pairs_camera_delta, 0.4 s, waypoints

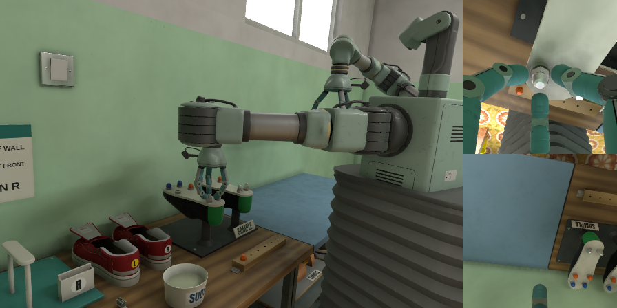R 369 -133 1123, -6 98 17, -86 4 -51, 142, tips 0 -82 147, 71 41 147, -71 41 147. L -67 124 979, -6 98 17, -21 -18 96, 25, tips 0 20 147, 17 -11 147, -18 -10 146. Base. Camera 483, 6 -98 -17

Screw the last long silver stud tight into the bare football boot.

R: position x=+0 y=+0 z=+0 rotation rx=+0.0 ry=+0.0 rz=+0.1 | L: position x=-1 y=+7 z=+1 rotation rx=+2.3 ry=-35.6 rz=-6.1 grip=+1 thumb thumb_x=+0 thumb_y=+0 thumb_z=+0 index index_x=+0 index_y=+0 index_z=+0 middle middle_x=+0 middle_y=+0 middle_z=+0 | base forward=+0 left=+0 turn_left=+0.0
